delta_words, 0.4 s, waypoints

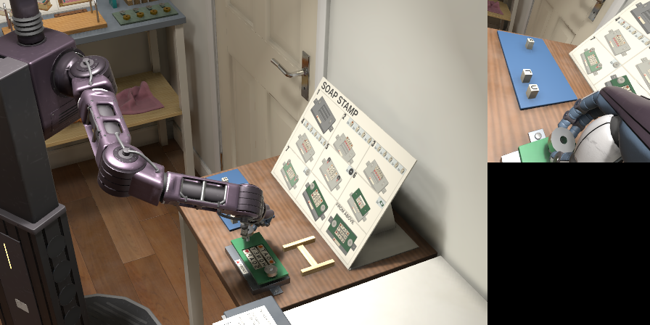R -17 1078 1272, -18 98 9, 44 -1 90, 22, tips 12 22 104, 20 56 105, 5 56 105, -9 36 47, -18 35 43. Base. Camera 1140, -1 57 82, 100 3 0

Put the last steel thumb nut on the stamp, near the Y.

R left 1 down 3 close 15t502518495i498489497m500492497r500500500l500500500 B500500500
